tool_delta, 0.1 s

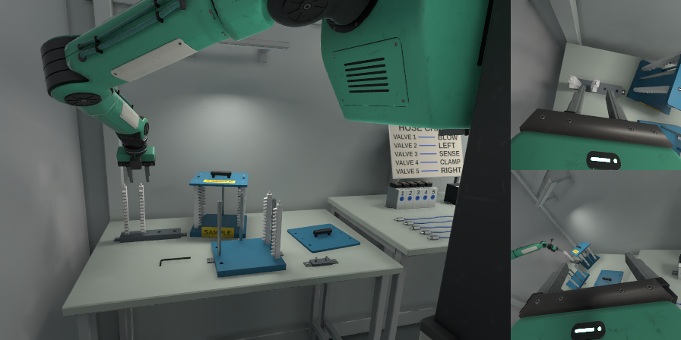R 605 58 974, -83 16 54, 56 32 76, 110. L -387 265 993, -12 88 47, 97 0 26, 40. Base. Camera 499, 1 22 98, 100 -3 0

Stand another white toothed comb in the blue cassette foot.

R500500500 L499501516500501501500 B500500500
